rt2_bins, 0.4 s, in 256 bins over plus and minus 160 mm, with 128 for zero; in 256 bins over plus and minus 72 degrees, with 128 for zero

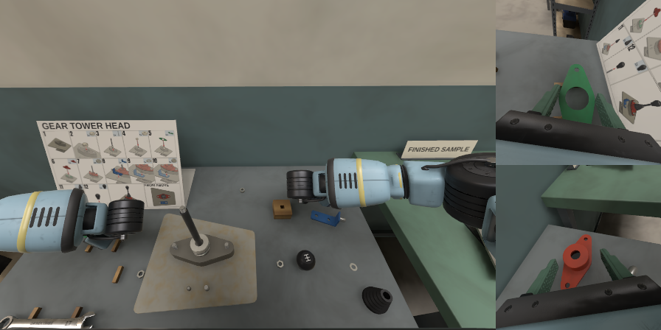R 566 -278 823, 39 -68 -62, -87 -50 0, 80. L 428 424 821, 18 73 -65, 97 -23 1, 67. Base. Head 0 46. Camera 184 0 1336, 70 0 -72, 0 -100 0

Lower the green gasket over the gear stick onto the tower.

0 128 128 128 128 128 128 70 156 98 171 128 128 90 108 128 128 128 128 128
